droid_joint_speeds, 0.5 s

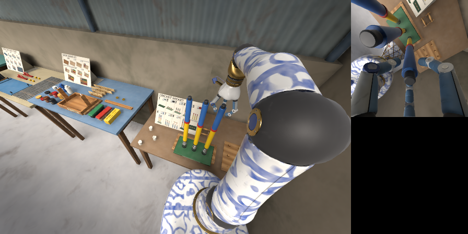R joints -19 4 -31 98 2 78 73, 436 -67 509, 0 0 -100, 7 -100 0, 45, tips 0 -30 146, 26 15 146, -28 16 146. Torso joints 575. Base. Camera 18 153 918, 66 2 -75, 2 -100 0

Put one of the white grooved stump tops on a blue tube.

[0.00, -0.01, 0.00, -0.08, -0.01, 0.09, 0.01, 0.61, 0.000, 0.000, 0.000, 0.000, 0.000, 0.000, 0.003, -0.001, 0.000, 0.000, 0.000, 0.000, 0.000]
